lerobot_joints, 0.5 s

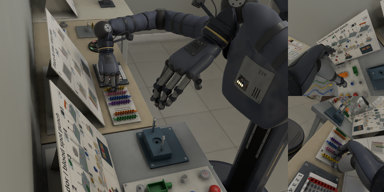R joints 28 76 -25 99 115 -77 -66, 440 -366 26, 1 6 -100, 21 98 6, 7, tips 15 35 124, 24 57 126, 6 57 126, -10 40 66, -22 39 59. L joints 120 30 -76 101 85 -101 69, 494 82 335, 0 0 -100, -100 0 0, 96, tips 15 12 123, 21 -106 124, 4 -106 125, -13 -107 122, -28 -104 102. Torso joints 577. Camera 858 502 742, -43 -66 -61, -87 49 8
{"right_j1.pos": 27.8, "right_j2.pos": 76.1, "right_j3.pos": -24.9, "right_j4.pos": 99.2, "right_j5.pos": 115.1, "right_j6.pos": -77.3, "right_j7.pos": -65.6, "right_grip.pos": 7, "right_thumb_x.pos": 15.3, "right_thumb_y.pos": 35.2, "right_thumb_z.pos": 124.3, "right_index_x.pos": 24.2, "right_index_y.pos": 56.8, "right_index_z.pos": 125.6, "right_middle_x.pos": 6.4, "right_middle_y.pos": 56.8, "right_middle_z.pos": 126.0, "right_ring_x.pos": -9.6, "right_ring_y.pos": 40.4, "right_ring_z.pos": 66.1, "right_little_x.pos": -21.5, "right_little_y.pos": 39.0, "right_little_z.pos": 59.5, "left_j1.pos": 119.5, "left_j2.pos": 30.2, "left_j3.pos": -75.9, "left_j4.pos": 100.6, "left_j5.pos": 85.5, "left_j6.pos": -101.3, "left_j7.pos": 69.2, "left_grip.pos": 100, "left_thumb_x.pos": 15.1, "left_thumb_y.pos": 12.0, "left_thumb_z.pos": 123.1, "left_index_x.pos": 21.1, "left_index_y.pos": -105.7, "left_index_z.pos": 124.2, "left_middle_x.pos": 4.0, "left_middle_y.pos": -106.2, "left_middle_z.pos": 125.3, "left_ring_x.pos": -12.5, "left_ring_y.pos": -106.9, "left_ring_z.pos": 121.6, "left_little_x.pos": -28.1, "left_little_y.pos": -104.4, "left_little_z.pos": 102.2, "t1.pos": 577.0}

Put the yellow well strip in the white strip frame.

{"right_j1.pos": 28.7, "right_j2.pos": 76.2, "right_j3.pos": -24.6, "right_j4.pos": 99.5, "right_j5.pos": 115.2, "right_j6.pos": -78.1, "right_j7.pos": -64.7, "right_grip.pos": 0, "right_thumb_x.pos": 16.9, "right_thumb_y.pos": 48.9, "right_thumb_z.pos": 119.4, "right_index_x.pos": 22.6, "right_index_y.pos": 50.7, "right_index_z.pos": 122.6, "right_middle_x.pos": 5.5, "right_middle_y.pos": 49.6, "right_middle_z.pos": 122.4, "right_ring_x.pos": -9.6, "right_ring_y.pos": 40.4, "right_ring_z.pos": 63.1, "right_little_x.pos": -20.5, "right_little_y.pos": 39.0, "right_little_z.pos": 56.5, "left_j1.pos": 119.5, "left_j2.pos": 30.3, "left_j3.pos": -75.9, "left_j4.pos": 100.7, "left_j5.pos": 85.5, "left_j6.pos": -101.3, "left_j7.pos": 69.2, "left_grip.pos": 100, "left_thumb_x.pos": 15.1, "left_thumb_y.pos": 12.0, "left_thumb_z.pos": 123.1, "left_index_x.pos": 21.1, "left_index_y.pos": -105.7, "left_index_z.pos": 124.2, "left_middle_x.pos": 4.0, "left_middle_y.pos": -106.2, "left_middle_z.pos": 125.3, "left_ring_x.pos": -12.5, "left_ring_y.pos": -106.9, "left_ring_z.pos": 121.6, "left_little_x.pos": -28.1, "left_little_y.pos": -104.4, "left_little_z.pos": 102.2, "t1.pos": 577.0}
